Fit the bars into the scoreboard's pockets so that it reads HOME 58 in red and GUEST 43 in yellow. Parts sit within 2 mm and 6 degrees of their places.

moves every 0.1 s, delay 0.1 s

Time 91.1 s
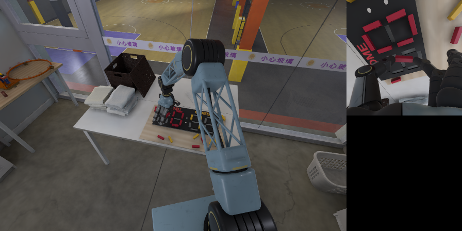C547 R487709458500600500444500417046t500464676i530611667m500533678r470615665e523562379

R477502529501482500500
R478504527500483500500
R482507523500485501500
R486509518501488501500
R492509510501494500500
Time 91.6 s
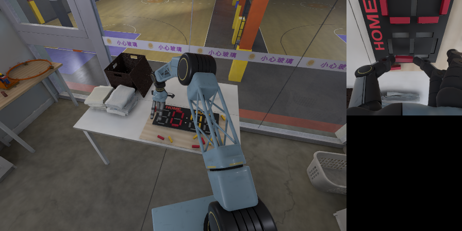C547 R476711472500600499472499404046t500464676i530611667m500533678r470615665e520577386

R496507504501498500500
R499504501
R500502500
R500501500
hold
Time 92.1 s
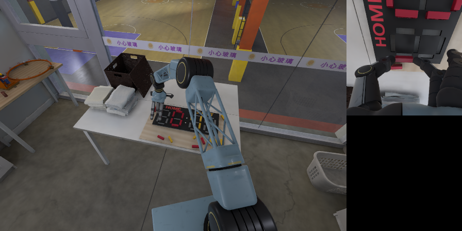C547 R474714474500600500476500403046t500464676i530611667m500533678r470615665e519582388

hold
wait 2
R500504500
R500508500
R500510500
R500508500
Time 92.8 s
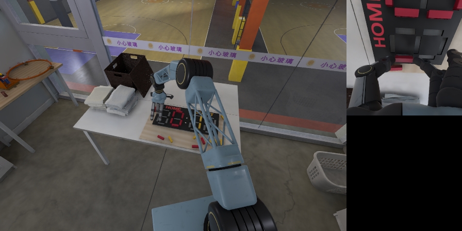C547 R474716474500600500476500403046t500464676i530611667m500533678r470615665e519584388

R500506500
R500503500
R500501500
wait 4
Rt500502500m500497500r500501499
Rt500499500m500499500r500501500
Rm500501500
